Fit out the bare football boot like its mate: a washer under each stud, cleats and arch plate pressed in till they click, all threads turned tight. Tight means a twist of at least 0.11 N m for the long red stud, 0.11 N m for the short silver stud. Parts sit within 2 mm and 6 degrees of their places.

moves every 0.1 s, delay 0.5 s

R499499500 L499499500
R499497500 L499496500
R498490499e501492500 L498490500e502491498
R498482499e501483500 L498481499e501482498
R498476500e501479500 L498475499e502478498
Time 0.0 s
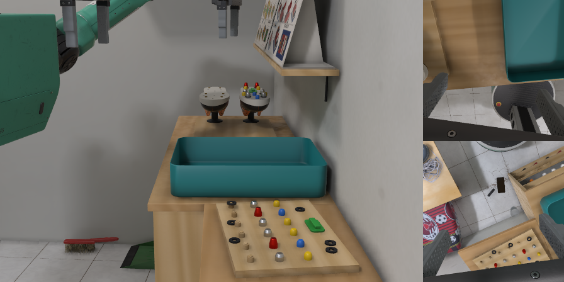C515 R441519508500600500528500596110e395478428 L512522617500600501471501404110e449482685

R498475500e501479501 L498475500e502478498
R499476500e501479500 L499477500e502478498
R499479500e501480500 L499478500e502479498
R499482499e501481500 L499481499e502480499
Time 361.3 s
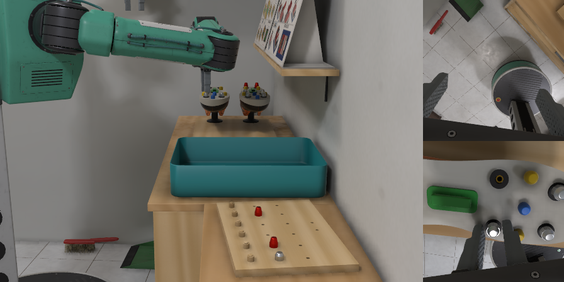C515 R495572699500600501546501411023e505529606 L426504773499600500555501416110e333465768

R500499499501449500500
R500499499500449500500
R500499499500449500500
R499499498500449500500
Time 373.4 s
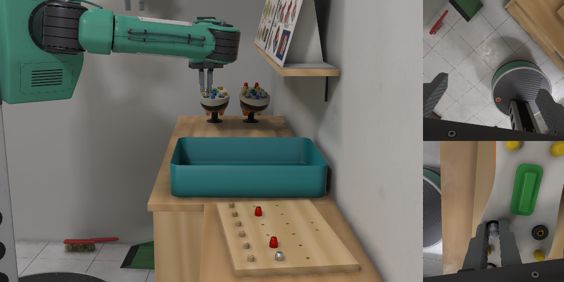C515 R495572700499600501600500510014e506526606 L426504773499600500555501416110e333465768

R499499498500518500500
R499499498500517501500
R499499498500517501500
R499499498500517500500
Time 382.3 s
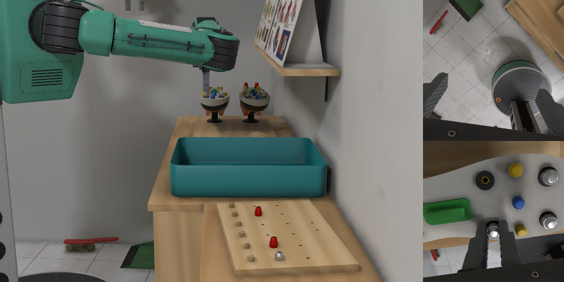C515 R495572699500600500495500400014e505530607 L426504772499600500555501416110e333465768

hold
hold
hold
R500499499500507500500
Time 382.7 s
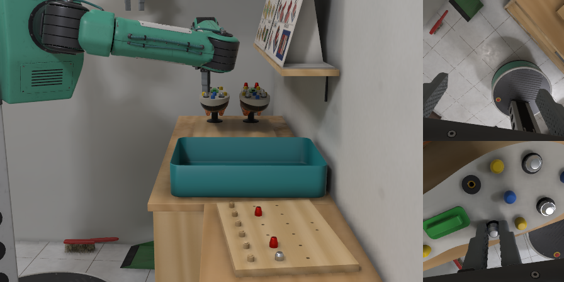C515 R495572699500600500481500402015e505530607 L426504772499600500555501416110e333465768

R500499499501514500500
R500499499501517500500
R500499499500516500500
R499499499500510500500
R499499499
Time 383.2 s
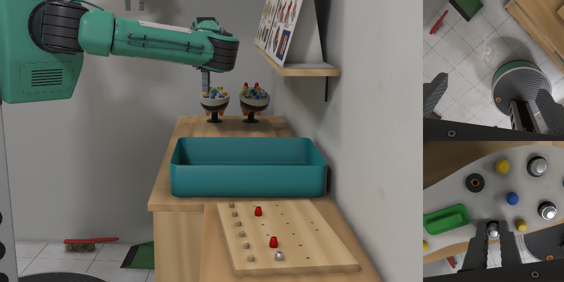C515 R495572699500600500482500402015e505530607 L426504773499600500555501416110e333465768

hold
hold
R499499499500504500500
R499499499500508500500
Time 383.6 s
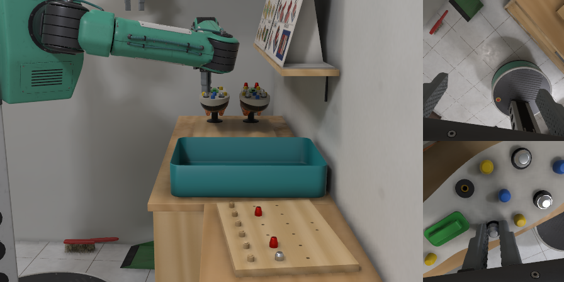C515 R495572699500600500460500408014e505531607 L426504773499600500555501416110e333465768

hold
R500499499501502500500
hold
hold
R500499499500504500500
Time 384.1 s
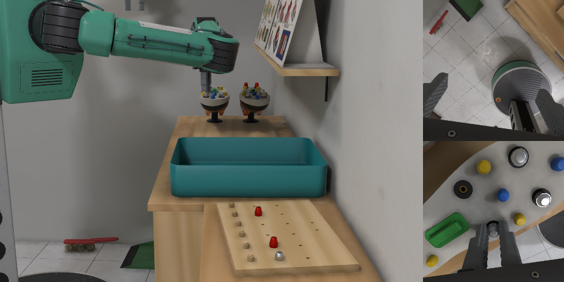C515 R495572699500600500456500410015e504531607 L426504773499600500555501416110e333465768

R500499499500507500500
R500499499500506499500
hold
R500499499501501500500
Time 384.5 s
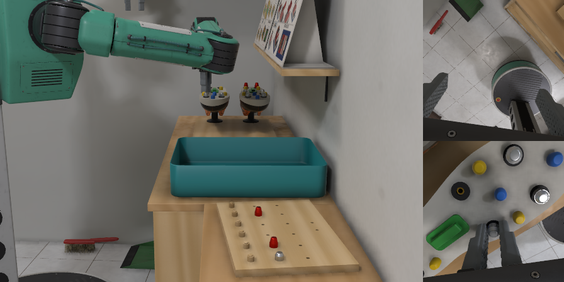C515 R495572699500600500453500412015e504531607 L426504773499600500555501416110e333465768

hold
hold
R500499499500504500500
R500499499500507500500
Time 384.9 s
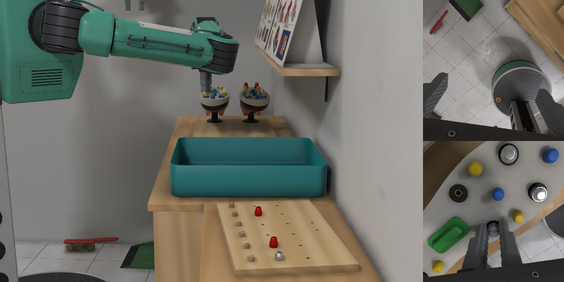C515 R495572699500600500447500415015e504532607 L426504773499600500555501416110e333465768

R499499499501506500500
hold
hold
R499499499500500500510
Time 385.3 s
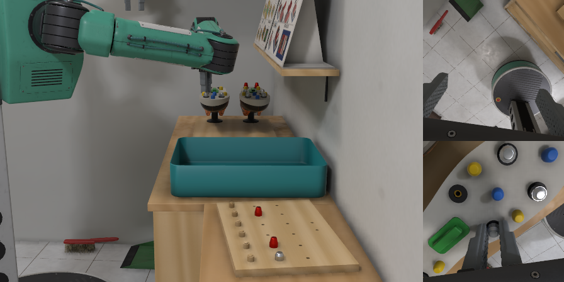C515 R495572699500600500447500415015e504532607 L426504773499600500555501416110e333465768

R499499499500500500509
hold
hold
hold
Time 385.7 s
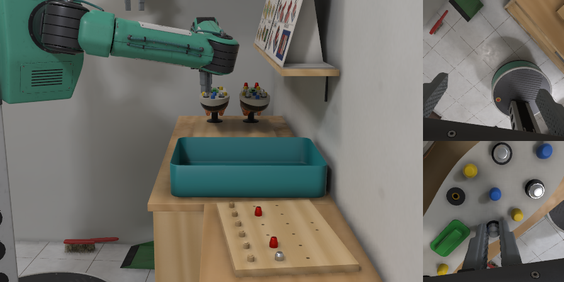C515 R495572699500600500441500419014e504532607 L426504773499600500555501416110e333465768

hold
R500485498
R500472495
R499470478500498500500e509474482
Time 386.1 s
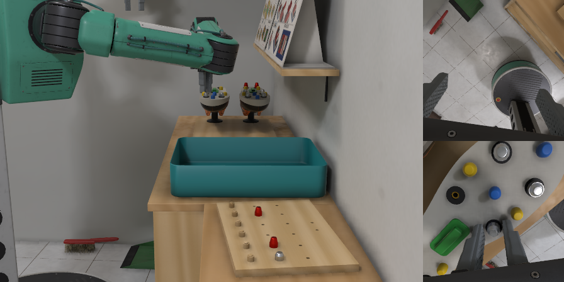C515 R495572699500600500441500419023e504532607 L426504773499600500555501416110e333465768

R498476459500496500500e513476463
R498486444501496500500e512491449
R498498436500497500500e508505443
R498504434500497500500e504507439
R497508434
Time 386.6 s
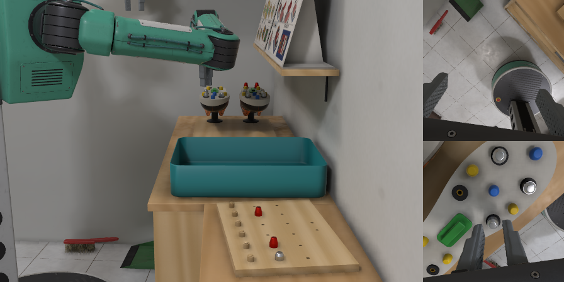C515 R494563696500600500442500418023e506525604 L426504773499600500555500416110e333465768

R496509434499498501500
R497508433499496501500
R497508432499496500500
R496509433499496500500
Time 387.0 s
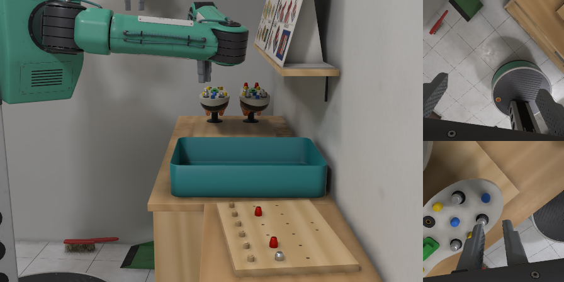C515 R494561670501600501447502415023e510524579 L426504772499600500555501416110e333464768

R496508434500496501500
R497508434500496501500
R498508434499496500500
R499508435499497500500
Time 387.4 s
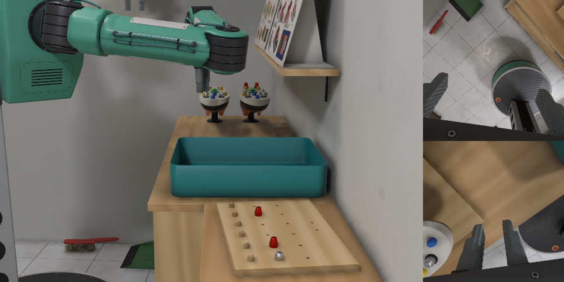C515 R493565641501600501451501413023e506526549 L426504772499600500555501416110e333465768

R500508434500497500500
R501508435500496500500
R504507435499496500500
R506507435499496500500
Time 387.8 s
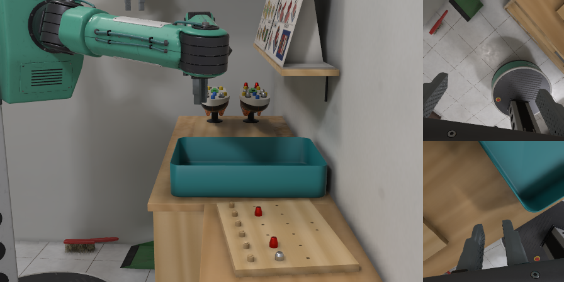C515 R492569612501600501456501410023e492523519 L426504772499600500555501416110e333465768

R508508436499496500500e443475469
R510508437500496500500e448479478
R512507437500496500500e454481484
R514508437499496500500e462484489
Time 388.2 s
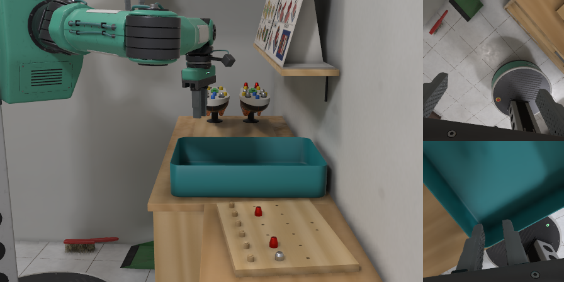C515 R493572587500600502461502408023e473515498 L426504772499600500555501416110e333465768

R516508438499496499500e469487493
R517508438499496499500e475491495
R518507439500497500500e483494497
R519507439500497500500e491497499
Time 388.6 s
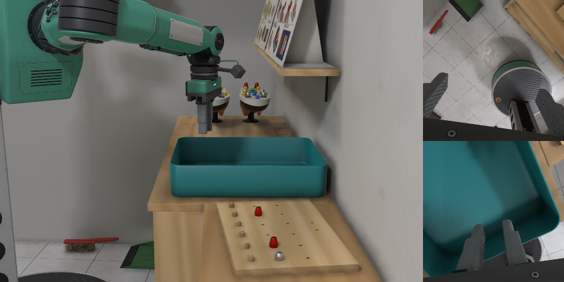C515 R498577555500600502467502406023e442502482 L426504772499600500555501416110e333464768

R519507439499496500500e495500499
R519507439499496500500e501501500
R519508439499496499500e504504500
R519508439499496499500e507508500
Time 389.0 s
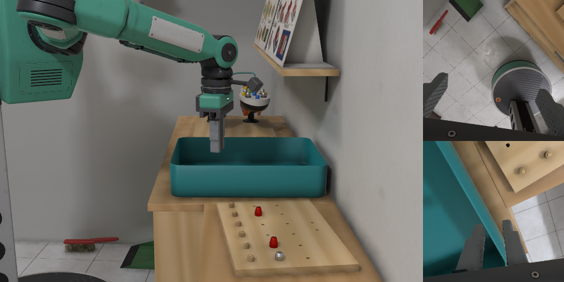C515 R505580531501600502472502404023e432498480 L426504772499600500555501416110e334465768

R520507440500496500500
R520507440500496500500
R519508440499496500500
R519509441499496500500e526515506
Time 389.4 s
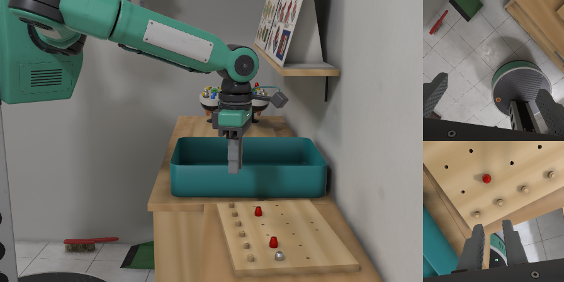C515 R516584500500600502477502403023e430498480 L426504772499600500555501416110e334465768

R516514450499496499500e529518506
R513518461499496499500e528515508
R508520478499497500500e524511508
R503520493499498500500e515507506
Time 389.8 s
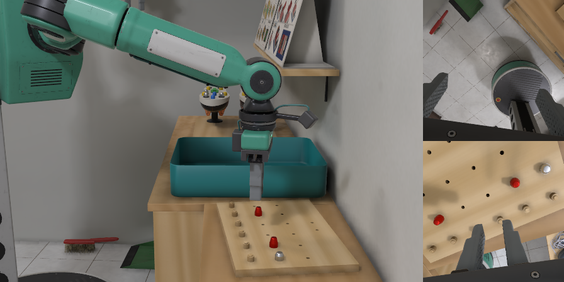C515 R525588473500600502483502401023e437502481 L426504772499600500555501416110e334465768

R500511500e505505502
Re501501501
R499499501
hold
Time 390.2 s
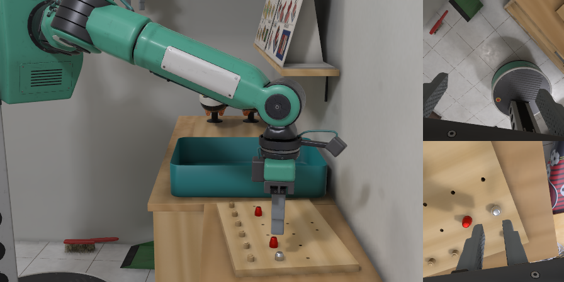C515 R531596455500600502488502401023e448508484 L426504772499600500555501416110e334465768

R500500501
R500505501
R499510502
R499513501
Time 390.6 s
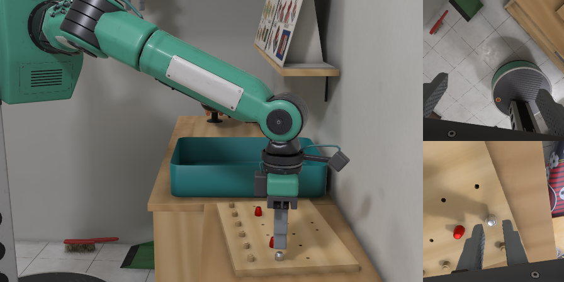C515 R531599455500600502489502401023e450509485 L426504772499600500555501416110e333465768

R499514500
R499508501
R499501501
hold
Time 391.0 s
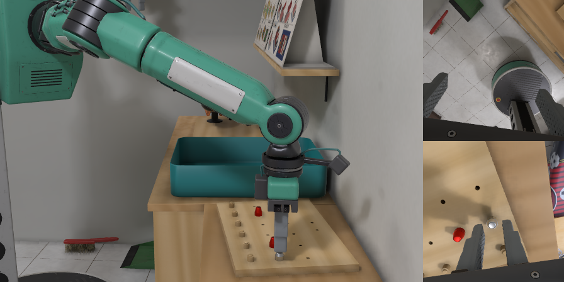C515 R531602456500600502489502401023e451510485 L426504772499600500555501416110e334465768

hold
hold
hold
hold
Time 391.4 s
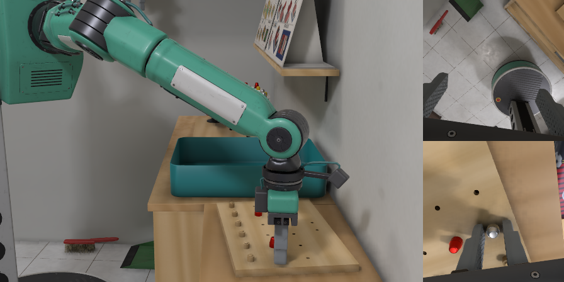C515 R532607456500600502489502401023e453510486 L426504772499600500555501416110e334465768

R498498501
hold
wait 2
R499499501500500500477
hold
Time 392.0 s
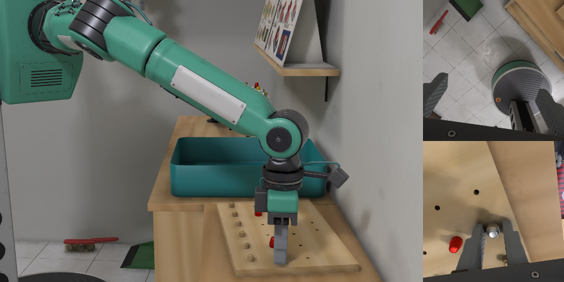C515 R531606456500600502489502401023e453510486 L426504772499600500555501416110e334465768

hold
R499499500
hold
hold
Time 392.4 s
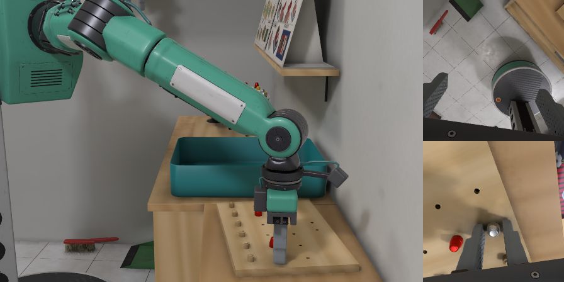C515 R531606456500600502489502401015e453510486 L426504772499600500555501416110e334465768

R499497500
R499495500
R499493500
R499492500
R499491500
R499491501
R499494501
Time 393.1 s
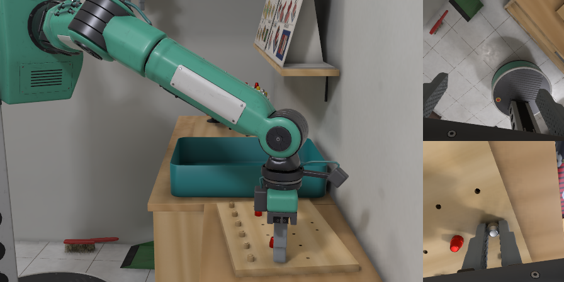C515 R531606456500600502489502401015e453510486 L426504772499600500555501416110e334465768

hold
hold
R499485500
R498471504500499500500e487495495
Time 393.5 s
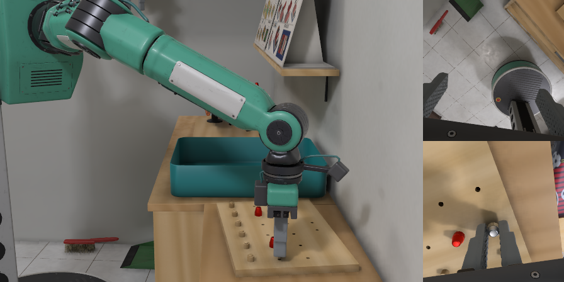C515 R531603456500600502489502401015e451509485 L426504772499600500555501416110e334465768

R493464517500491500500e475492492
R488464532500482500500
R483470546500476500500
R480477555501472500500
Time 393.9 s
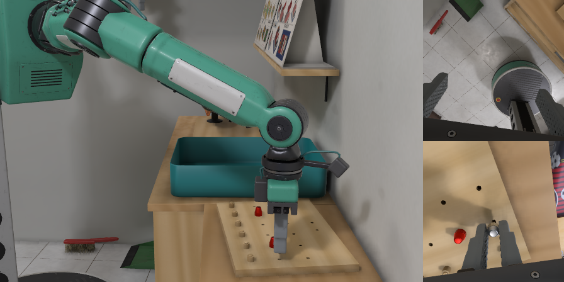C515 R531602456500600502489502401015e450509485 L426504772499600500555501416110e334465768

R478483559501470500500e475490495
R478486561501470500500e479495496
R479487561501470501500e487496498
R478487562501470501500e491497499
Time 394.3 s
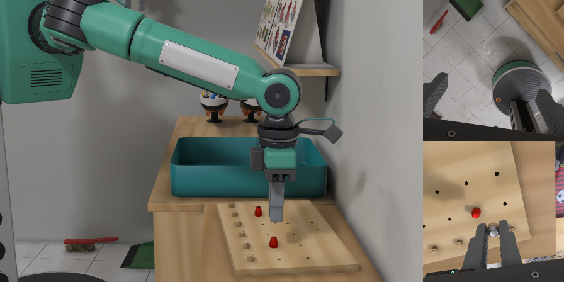C515 R528587466501600501508501400015e438503481 L426504772499600500555501416110e334465768

R479487562501470501500e494498499
R480488562501470501500e501499500
R483489563501470501500e510504501
R485490565501470501500
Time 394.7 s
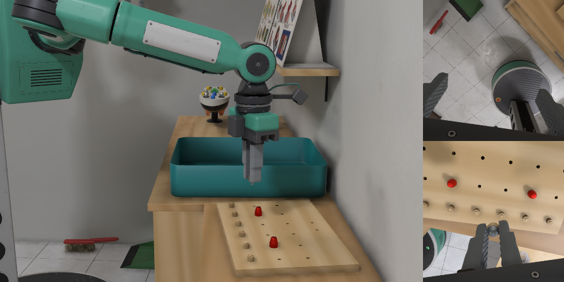C515 R519579492501600501551500414015e428500479 L426504772499600500555501416110e334465768

R488491565501470500500
R489491565501470500500
R491491565501470501500
R494492564501470501500e548520514
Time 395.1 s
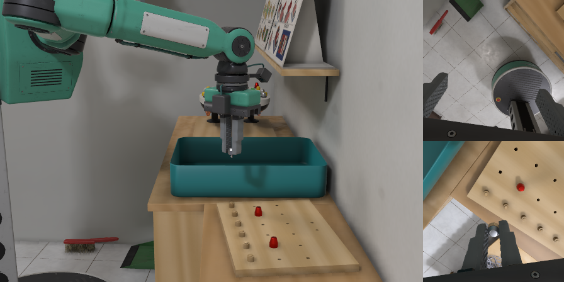C515 R510574518500600501584500446015e428499479 L426504772499600500555501416110e334465768

R497493564501470500500
R498493565500470500500
R499495565500470500500
R501495565501471500500
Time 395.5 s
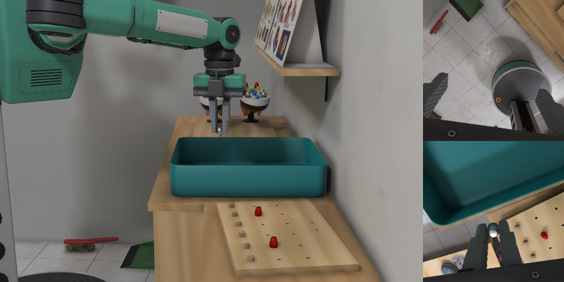C515 R505569547500600501599500489015e441503482 L426504772499600500555501416110e334465768

R502495564501471500500
R503494564500470500500
R503494564500470500500
R503495564500471500500
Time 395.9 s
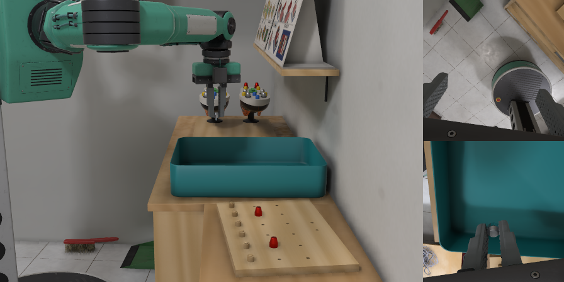C515 R503566575499600500594501535015e466512493 L426504772499600500555501416110e333464768

R502495564501471499500
R502495564501470499500e532506563
R503495564500470500500
R503494564500471500500
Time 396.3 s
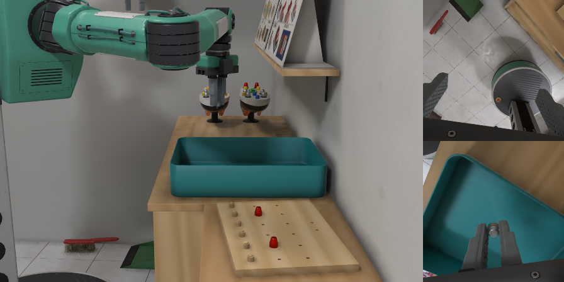C515 R505564604499600500568501573015e490521516 L426504772499600500555501416110e333464768

R503495563501471499500
R503495563501471499500
R503495563501470499500
R504494563501470499500
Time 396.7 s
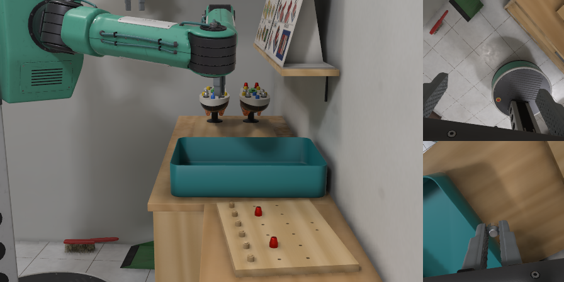C515 R506562633499600500528500596015e505524545 L426504772499600500555501416110e333464768

R504495563501471499500
R504497561501471500500
R503503554500470500500
R503510543501471499500
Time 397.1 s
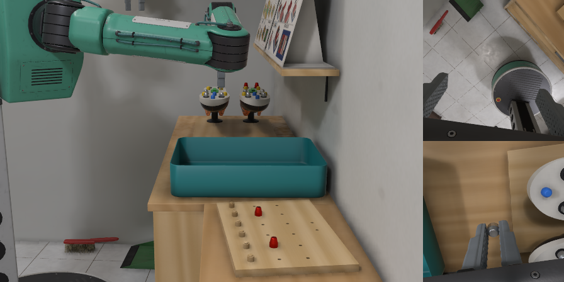C515 R507560662499600499482501598015e510524574 L426504772499600500555501416110e333464768

R502516524501478499500
R502518506501486500500
R502512498501493500500
hold
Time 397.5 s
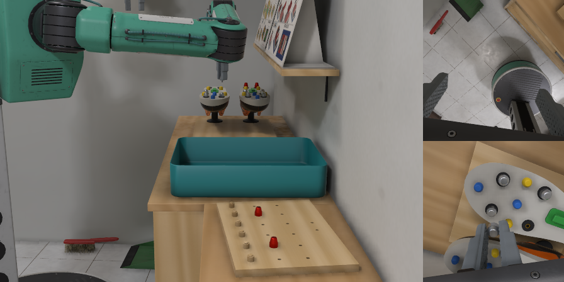C515 R509559690499600499440500580015e508521601 L426504773499600500555501416110e333464768

R500500499
hold
R499500499
R500505498
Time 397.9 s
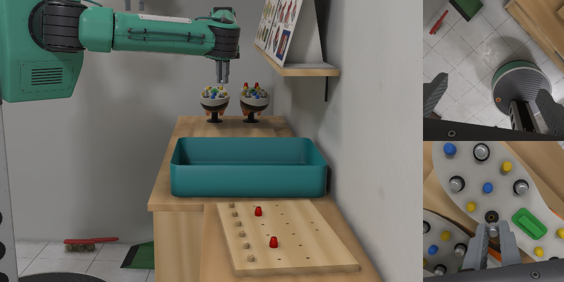C515 R509566700500600500419500559015e506523607 L426504773499600500555501416110e333464768

R500510498
R500509498
R499507498
R499505499
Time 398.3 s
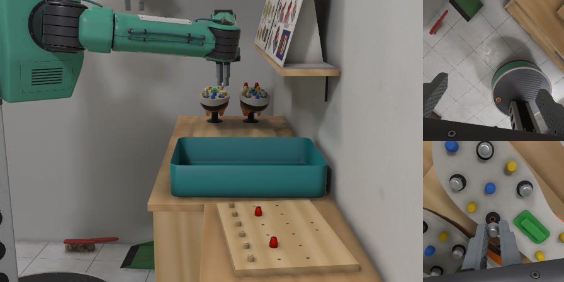C515 R509566700500600500419500559015e506523607 L426504773499600500555501416110e333464768

R500504499
hold
hold
hold
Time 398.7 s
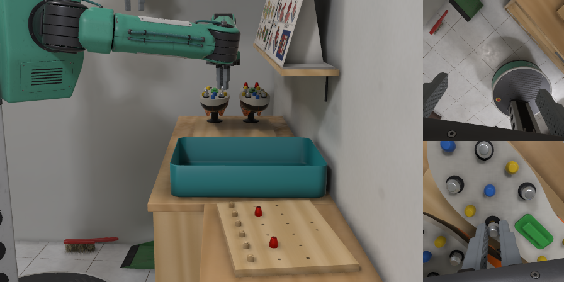C515 R510570700500600500419500559015e506525606 L426504773499600500555501416110e333464768

R500502498
R500501497
hold
hold
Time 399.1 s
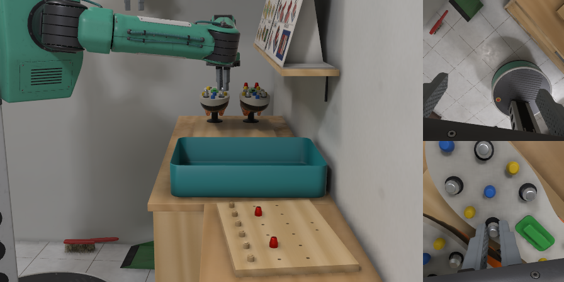C515 R509570700500600500419500559015e505525607 L425504772499600500555501416110e333464768

R500502498
R500504498
hold
hold
hold
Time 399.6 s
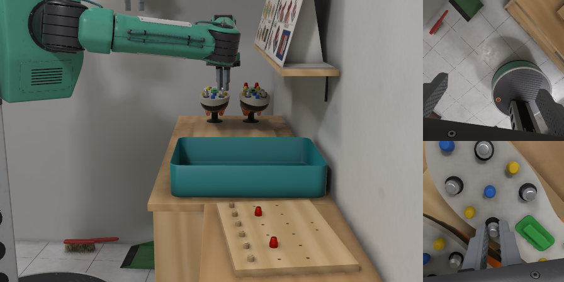C515 R509570700500600500419500559015e506526606 L426504773499600500555501416110e333464768

R499501498500522500500
R499501498500543500500
R499501498500549500500
R499501498500551500500
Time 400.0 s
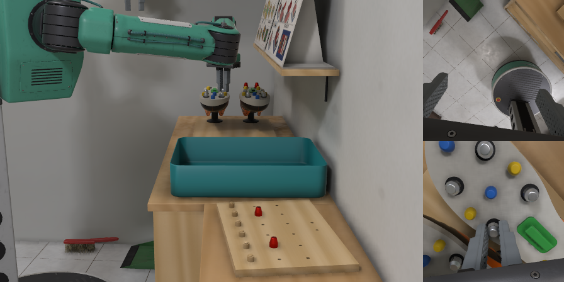C515 R510571700500600500419500559015e506526606 L426504773499600500555501416110e333464768

R499501498500551500500
R499501498500550500500
R499501499500551500500
R499501499500551500500
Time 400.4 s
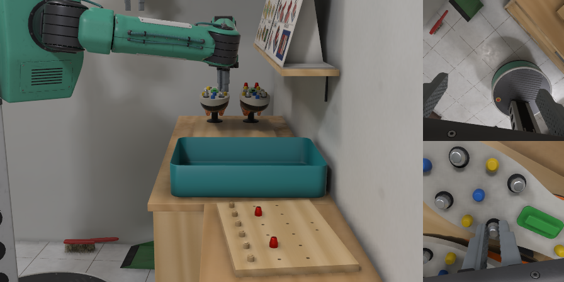C515 R510571699500600500458500591015e505527606 L426504773499600500555501416110e333464768

R499501499500551500500
R499501499500551500500
R499501499500551500500
R499501499501551500500
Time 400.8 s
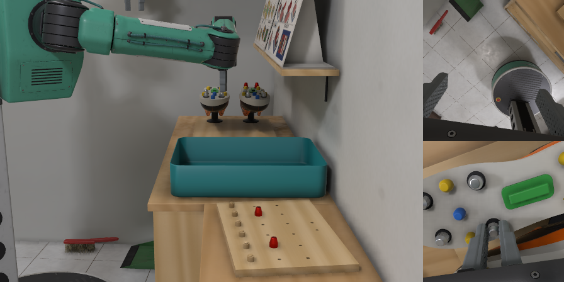C515 R510571699500600500533500594015e505529607 L426504773499600500555501416110e333464768

R499501499501551500500e498510502
R499501499500551500500
R499501499500551500500
R499501499501551500500
